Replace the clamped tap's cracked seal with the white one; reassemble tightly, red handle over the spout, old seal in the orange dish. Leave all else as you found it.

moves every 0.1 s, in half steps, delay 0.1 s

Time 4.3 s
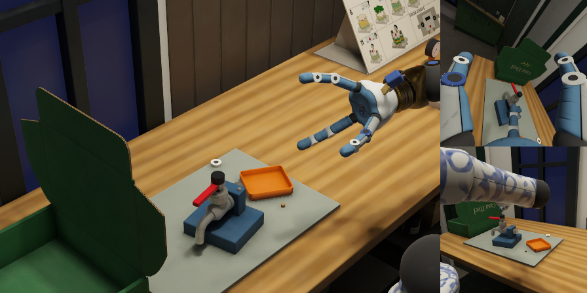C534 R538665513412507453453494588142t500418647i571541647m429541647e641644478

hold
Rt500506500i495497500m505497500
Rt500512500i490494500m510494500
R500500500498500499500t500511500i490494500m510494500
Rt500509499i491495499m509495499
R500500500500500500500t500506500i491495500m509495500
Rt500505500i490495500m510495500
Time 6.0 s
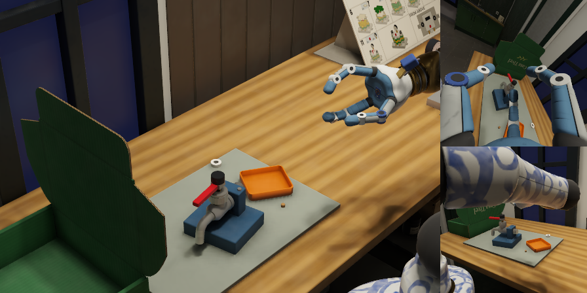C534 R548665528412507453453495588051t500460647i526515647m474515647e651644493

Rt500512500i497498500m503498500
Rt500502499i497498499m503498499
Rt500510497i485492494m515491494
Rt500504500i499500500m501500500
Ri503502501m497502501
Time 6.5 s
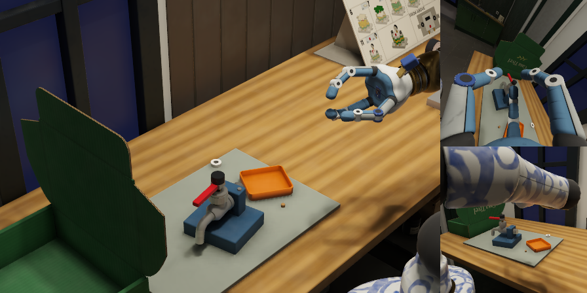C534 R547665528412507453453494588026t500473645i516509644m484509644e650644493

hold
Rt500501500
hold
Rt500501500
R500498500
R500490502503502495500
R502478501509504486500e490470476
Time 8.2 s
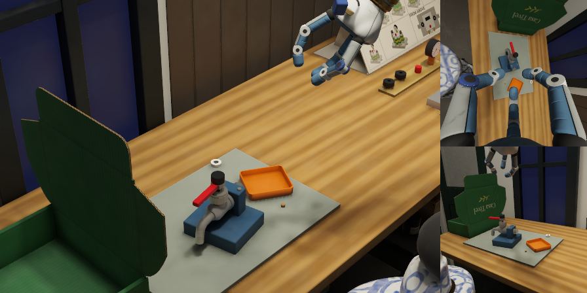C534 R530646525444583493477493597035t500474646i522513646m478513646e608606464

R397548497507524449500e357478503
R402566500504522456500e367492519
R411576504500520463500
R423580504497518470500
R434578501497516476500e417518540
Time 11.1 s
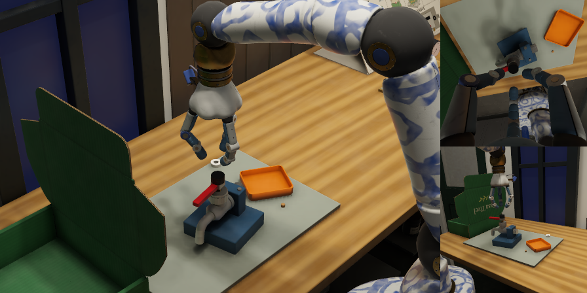C534 R494688524500600500599500486035t500474646i522513646m478513646e557610475

R500508500500554500500
R501508498500544500500
R501508498500540500500
R500508500500540500500e476504475
R500508500500538498500e451512448
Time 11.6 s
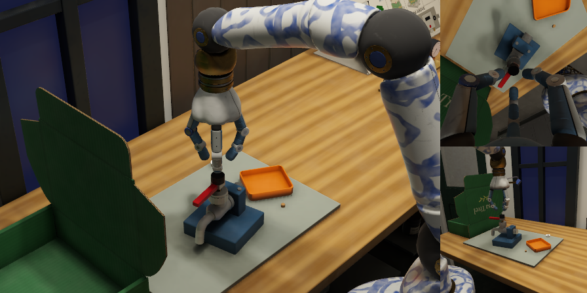C534 R494691524500600499583500444035t500474646i522513646m478513646e554610472

R499504496502534500500e445518441
R500500500502522500500
Re489506486
R501498504500500500500
R500498500
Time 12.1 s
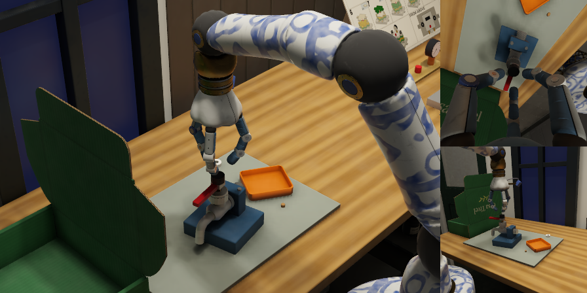C534 R494691524500600499572500431035t500474646i522513646m478513646e547613464

hold
hold
hold
R500512500
R500522500502500500500
R500526500
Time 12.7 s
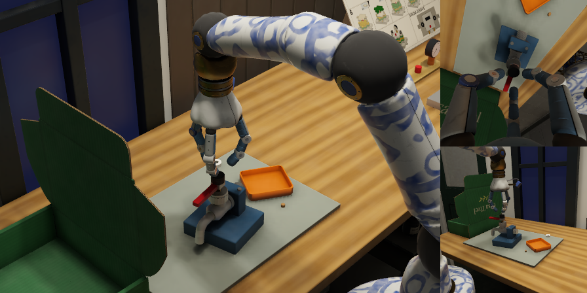C534 R494694524500600500573500431035t500474646i522513646m478513646e546613464

R502526500
R502526500
R500522500
hold
R500502500t500502500i498499500m502499500
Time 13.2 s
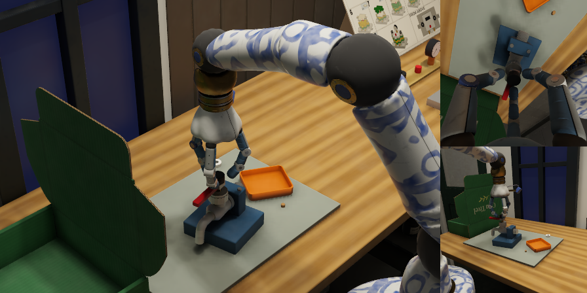C534 R494700524500600500573500431035t500474646i522513646m478513646e545614464

Rt500505500i496498500m504498500
R500500500500502500500e492504494
Rt500505500i496497500m504498500e492504494
Rt500505500i496497500m504498500
Rt500505500m504497500
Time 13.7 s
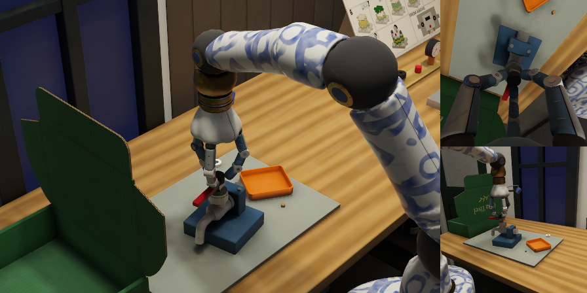C534 R494700524500600500572500431024t500480647i518510647m483510646e544615463

Rt500499500i501500500m504497500
Rt500505498i494496497m505496497
Rt500513494i483490491m515491491
Rt500516492i480488489m518490489
Ri481489489
R500498500500498500500
R500498500500490500500t500514493
R500500500500482500500
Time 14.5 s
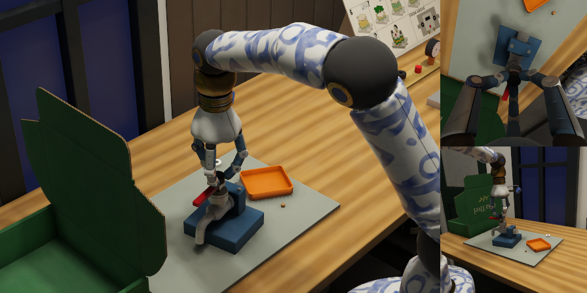C534 R494700524500600500574500433020t500483646i516509646m485509646e544614463

R500500500500476500500
R500498500498472500500
R500498500498470500500
R500498500500468502500
R502498500500464502500
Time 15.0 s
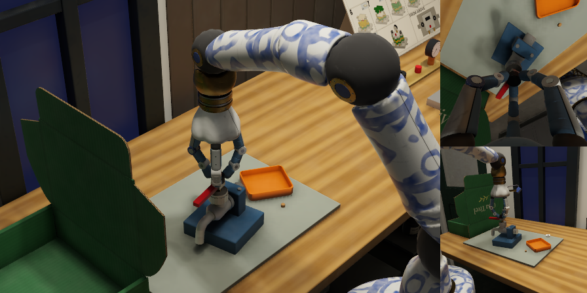C534 R494700524500600500589500455020t500483646i516510646m485509646e545614465

R500500500500458500500
R500500500500448500500
R500498500500434500500
R500498500498418500500t500516492i480487488m521490487
R500500500498404500500t500518490i478486485m523488485
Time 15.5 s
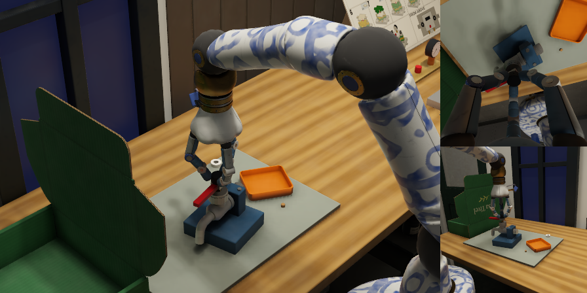C534 R494700524500600500599500511020t500483646i516510646m485509646e548613468

R500500500500398500500t500520489i476485483m525487483
R500498500500398500500
R500498500498398500500i476485484
R500498502498396500500
R500498502498396500500
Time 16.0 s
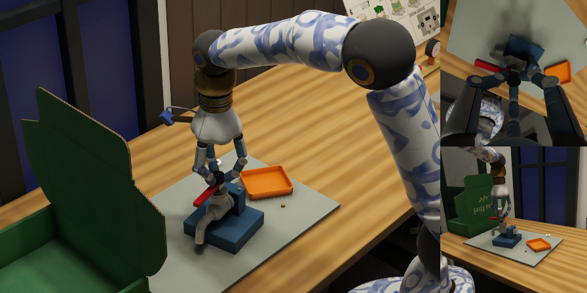C534 R494700524500600500546500589019t500483646i515509646m485509646e551611471

R500498500498398500500
R500498500498398500500
R500498500500396500500
R500498500500396500500
R500500500498398500500
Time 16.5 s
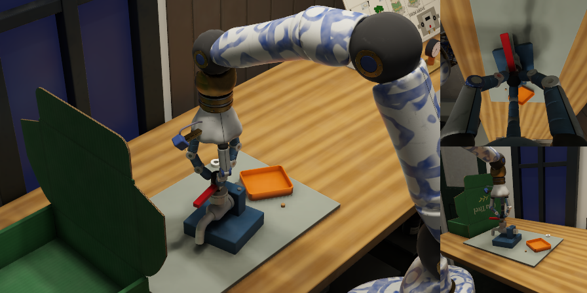C534 R494700523500600501452499588019t500483646i515509646m485509646e554611474

R500500502498398500500
R500498500500396500500
R500498500500396498500
R500498500498396499500
R500500500498398500500
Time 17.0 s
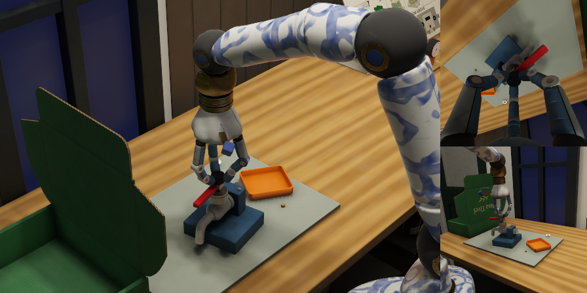C534 R494700524500600500400500509019t500483646i515509646m485509646e556611477

R500498500500398500500
R500498500500396500500
R500500500498396500500
R500500500498398500500
R500498500500398500500e500500502
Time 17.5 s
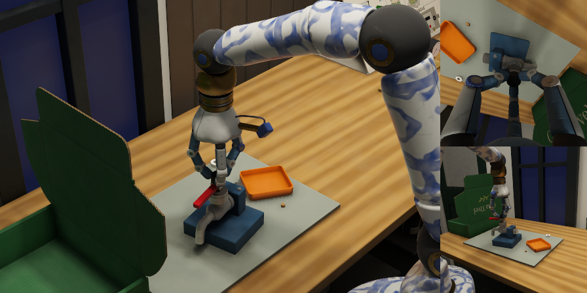C534 R494700524500600500437500422019t500483646i516509646m485509646e558610480

R500498500500396500500
R500500500500396500500
R500500500500396500500
R500498500500396500500
R500500500500398500500
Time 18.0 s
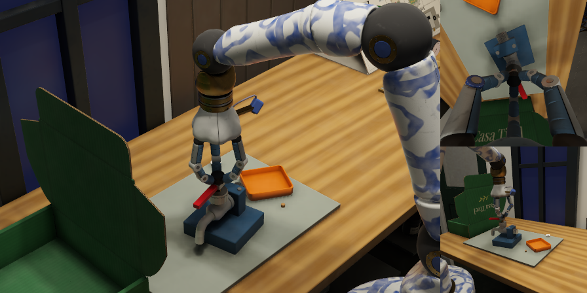C534 R494699524500600500530500405019t500483646i516509646m485509646e559610481

R502500500498402500500
R502498500500426500500
R500500500500450500500e509502514
R502502500500462498500e522506540
R502502501500466498500e535510562
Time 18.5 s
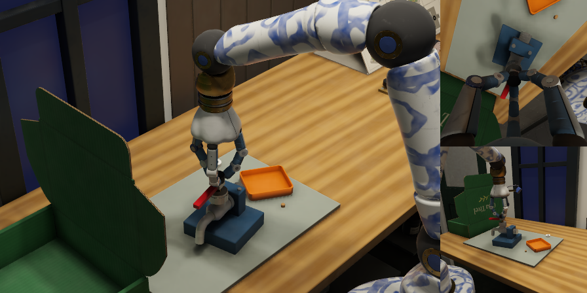C534 R494700523501600500582500442019t500483646i516509646m485509646e562611486

R500500502498472500500e534514560
R500500502499478502500t500516492i480489488m520488487e528514549
R500500502500488502500t500506497i492495496m508495496
Rt500499500i501500500m501500500
Rt500499500m500501500
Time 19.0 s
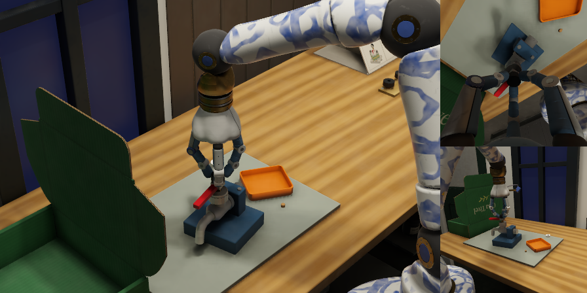C534 R494699523500600501590500457021t500482646i516510646m483509646e567613496

Rt500498500i502500500m500501500
Rt500498500i502500500m499501500
Rt500496500i504502500m497502499
Rt500496500m496503499
R500500500500508500500t500496500i503502500m496502500
R500500500500546500500m498501501
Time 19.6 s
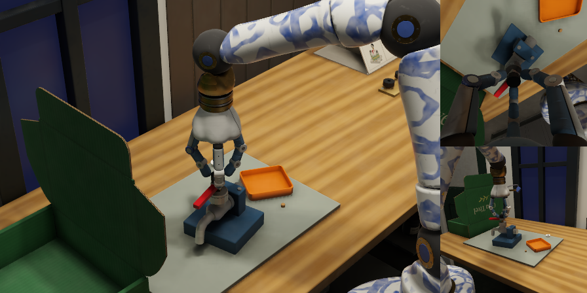C534 R494699524500600500590500456031t500477646i520512646m479512646e567613496

R500500500500586500500
R500498498502604500500
R500498498502608500500
R500500500500608500500
R502500500500608500500
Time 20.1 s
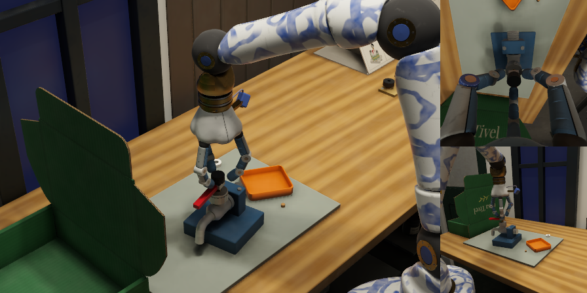C534 R494699524500600500526500404034t500475646i522512646m478513647e565612491

R500500500502608500500
R500500500502608500500
R500498500502608500500
R500498500500608500500
R500500500500608500500
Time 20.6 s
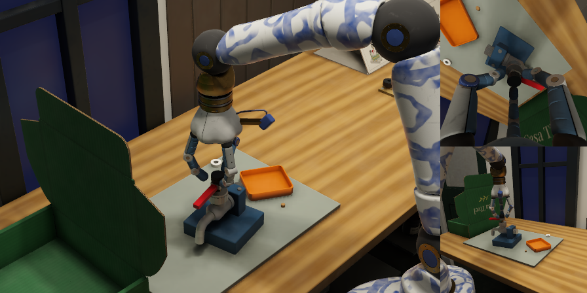C534 R494699524500600500431500428034t500475646i522512646m478513647e562611487

R500500500502608500500
R500500500502608500500
R500500500502608501500
R500500500500608502500
R502498500500608500500
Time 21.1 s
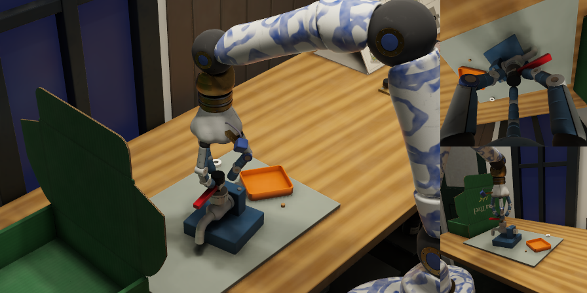C534 R494700524500600500403500522034t500475646i522512646m478513647e561611484

R500498500500608500500
R500500500502608500500
R500500500502608500500
R500500500502608500500
R500500500502608500500e499500496
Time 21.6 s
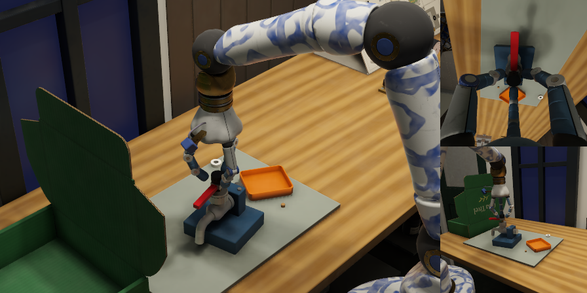C534 R494700524500600500469500595034t500475646i522512646m478513647e559610482

R500500500500608502500
R500498500500608502500
R500498498502608500500
R500500500502606500500
R500500500500606500500
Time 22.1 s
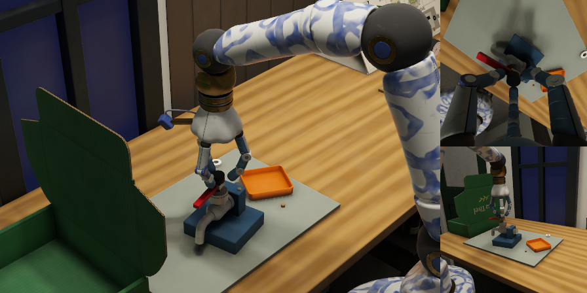C534 R494699524500600500565500576034t500475646i522512646m478513647e557610480

R500500500500608500500
R500500500502608500500
R500500500502608500500
R500500500502604500500t500502501i499499501m503498500
R500500500502578500500t500504501i497498501m504497500
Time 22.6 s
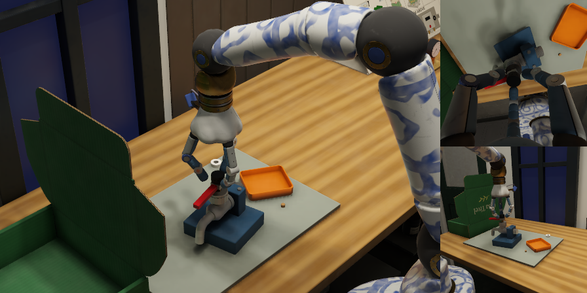C534 R494700524500600500599500484034t500475646i522512646m478513647e555611477

R500498500500550500500t500505500i496498500m505497500
R502500500500538500500t500506500i495497500m505497500e491502488
R502502500500536500500t500506500i495497500m505497500e471506464
R500502498500536500500t500501500i495497500m500500499e452512443
R498498499500532500500t500502499i499499499m502499499e448518442
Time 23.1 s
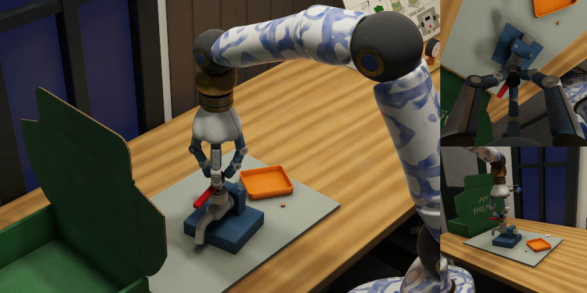C534 R494700524500600500580500441022t500481648i517509647m483510647e550612470

R500498500500520500500t500511495i488494494m512493494
Rt500519491i478489487m521487488
Rt500521489i473486483m523485485
Rt500522488i472485481m525484483
R500498500502488500500
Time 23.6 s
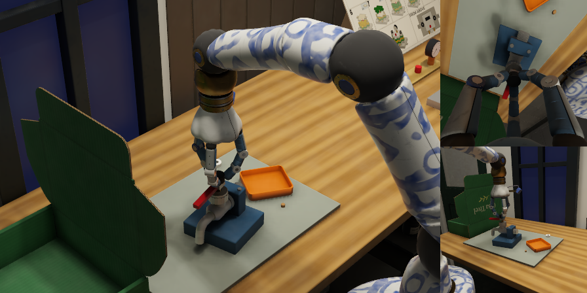C534 R494700524500600500572500431019t500482647i516509647m485509646e546613466

R500496500500448500500
R500496500500410500500m525485483
R500496500500394500500
R500496500500392502500
R500496502498392500500
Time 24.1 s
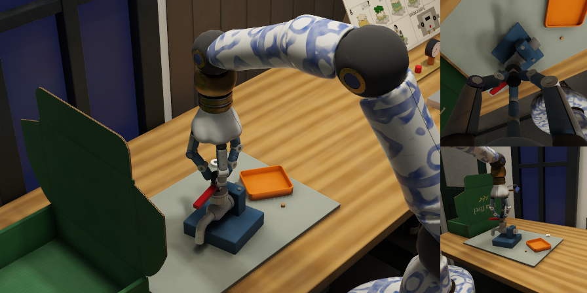C534 R494700524501600500600499492019t500483647i515509646m485508646e549612469

R500496500498392500500
R500496500498390500500
R500496500499390502500
R500496500499392502500
R500496500498392500500
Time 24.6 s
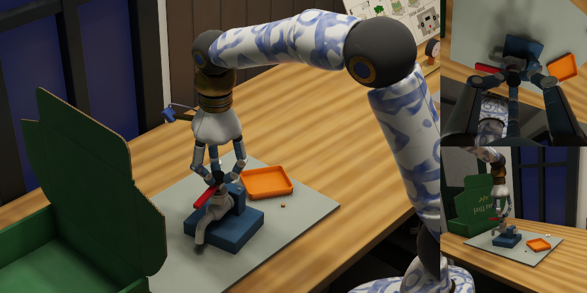C534 R494700524500600500558500582019t500483647i515509646m485508646e552611473

R500496500500390500500i475483482m525486484
R500496500498390500500
R500496500498390500500
R500496500498392500500
R500496500498392500500
